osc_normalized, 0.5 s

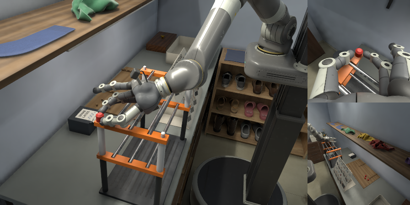R 567 690 355, 79 43 -44, 52 -85 10, 25, tips 0 -25 175, 30 94 176, 0 23 178, -30 94 177. Base. Camera 262 1267 820, 22 -81 -54, -95 -30 5

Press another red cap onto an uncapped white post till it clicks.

[-0.234, -0.324, 0.169, 0.005, 0.011, 0.004, 0.49, 0.000, -0.009, 0.007, 0.000, 0.145, -0.096, 0.000, 0.017, 0.000, 0.000, 0.143, -0.097, 0.000, 0.000, 0.000]
